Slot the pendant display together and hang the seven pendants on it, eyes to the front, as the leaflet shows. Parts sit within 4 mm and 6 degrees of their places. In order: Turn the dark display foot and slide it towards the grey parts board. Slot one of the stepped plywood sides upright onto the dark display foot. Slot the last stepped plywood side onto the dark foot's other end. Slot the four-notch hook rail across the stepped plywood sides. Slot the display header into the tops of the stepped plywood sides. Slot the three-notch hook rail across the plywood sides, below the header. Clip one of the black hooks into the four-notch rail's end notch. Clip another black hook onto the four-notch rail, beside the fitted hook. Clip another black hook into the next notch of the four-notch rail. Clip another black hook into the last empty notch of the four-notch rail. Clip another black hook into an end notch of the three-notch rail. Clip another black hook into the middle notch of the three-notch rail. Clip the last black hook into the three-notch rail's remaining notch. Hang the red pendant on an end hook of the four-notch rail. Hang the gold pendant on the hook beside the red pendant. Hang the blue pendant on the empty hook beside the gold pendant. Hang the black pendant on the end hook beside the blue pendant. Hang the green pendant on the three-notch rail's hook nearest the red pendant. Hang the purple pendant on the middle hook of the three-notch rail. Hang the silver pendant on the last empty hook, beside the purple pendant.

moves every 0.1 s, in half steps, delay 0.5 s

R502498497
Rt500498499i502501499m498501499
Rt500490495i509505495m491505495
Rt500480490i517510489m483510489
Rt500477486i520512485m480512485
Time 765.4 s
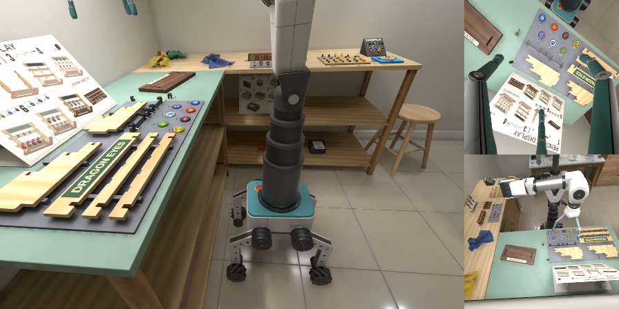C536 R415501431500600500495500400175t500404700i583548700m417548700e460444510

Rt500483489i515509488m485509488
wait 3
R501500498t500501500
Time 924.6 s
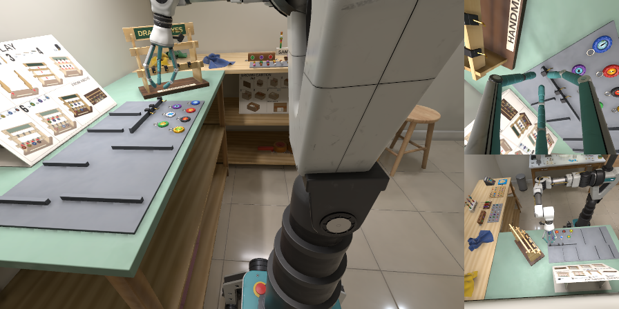C536 R426561458472596503537513408029t500479699i518511699m482510699e536490458

hold
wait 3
R498510499
R494526498
R491542499
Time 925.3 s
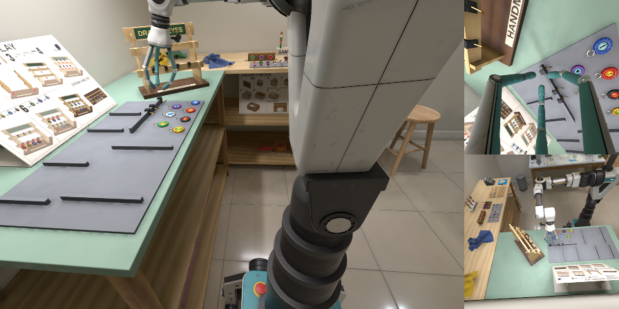C536 R425562458473596502540514409029t500479699i518511699m482510699e535490458

R490548500
R493544500
R494534498
R497526498
R498520496
R499512497
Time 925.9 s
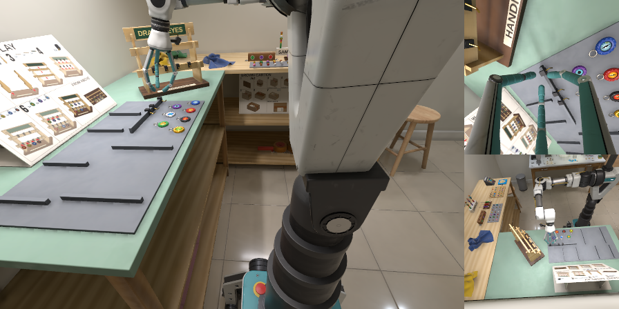C536 R424566458473596502540514409029t500479699i518511699m482510699e533490458

hold
hold
Rt500502500i499499500m502499500
Rt500504500i497498501m504498500
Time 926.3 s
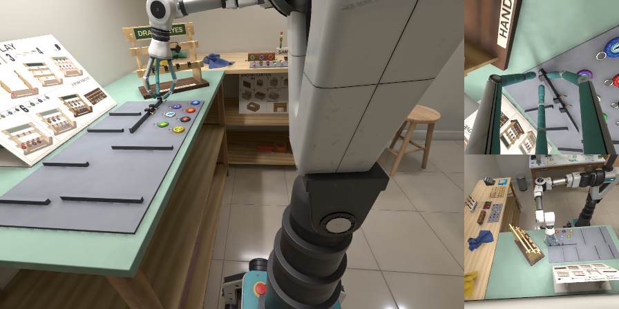C536 R423572458473596502540514409029t500479699i518511699m482510699e532491459

Rt500504500m504498500
Rt500504500i496498500m504498500
R501498498t500501500i499499500m501500500
Rt500504499i494496498m506497498
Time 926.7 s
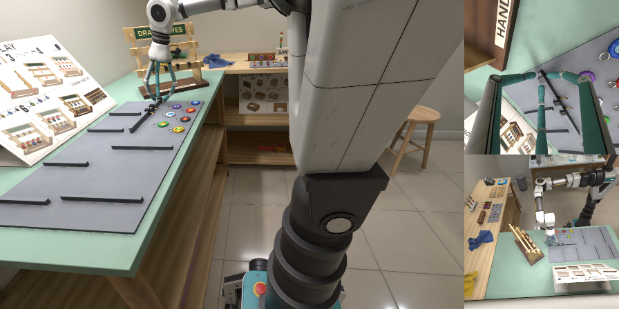C536 R423573458472596502540514409027t500480699i517510699m482510699e531491459

Rt500505498i492495497m507496497
R501494498i493496498
R501484498
R501466498t500502500i497498499m504497499
R499448497
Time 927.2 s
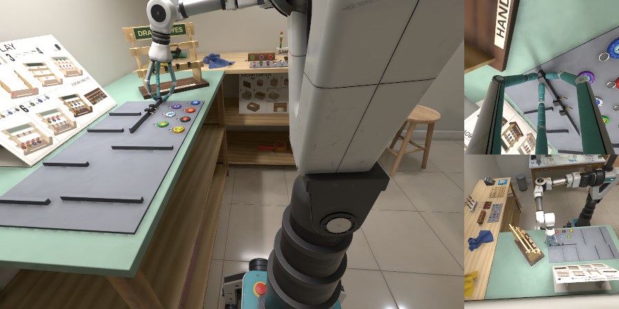C536 R423573458473596502540514409019t500484699i514508699m487508699e532491459

R501444496
R501448496
R502464497
hold
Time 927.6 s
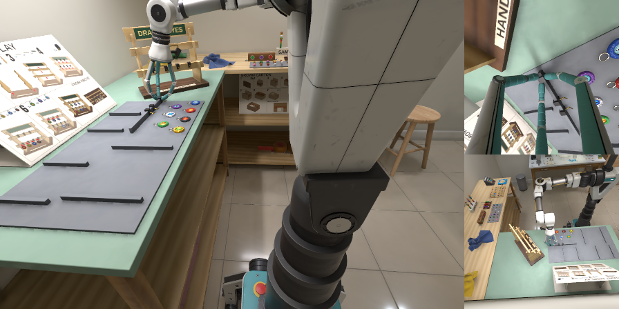C536 R423573458473596502540514409014t500486698i512507699m489507698e532491459

hold
hold
hold
R498484506500506500500
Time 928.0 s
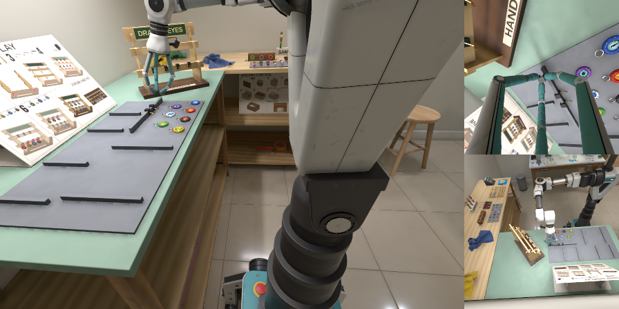C536 R423565458472596502540514409015t500486699i512506699m488507699e532490459

R496468517498514499500
R489444534497528498500
R486422549495540497500
R481394567493554495500
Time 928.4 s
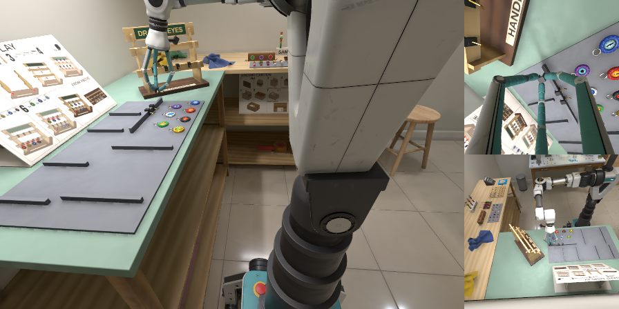C536 R423564458473596502540514409015t500486699i512506699m488507699e532490459

R479372580493566495500
R476356592493578495500
R476352600495584497500
R477366605498584496500
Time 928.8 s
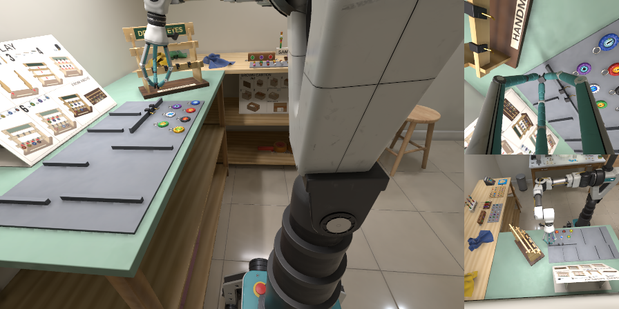C536 R422557462474596504529512405015t500486699i512506699m488507699e530489459

R477392605502578497500t500504499i495499499
R476432602506568495500m505496498
R475470594508556491500i495498498
R479498577508542491500
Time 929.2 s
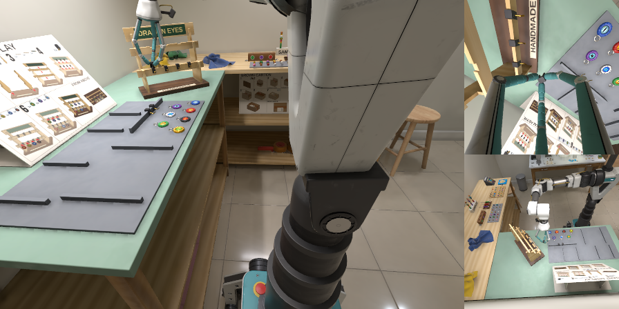C536 R418537477479597509492508401015t500486699i512506699m488507699e520486458

R482510558507528493500i496497499
R491510535507516497500
R498504518t500502499i498499500m504498499
R501500506503504499500
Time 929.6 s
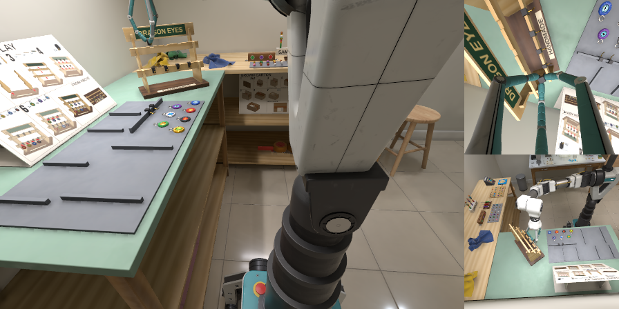C536 R414524494486598516456509411014t500486699i511507699m488507699e506481455

hold
Ri497498499
hold
Re501482498
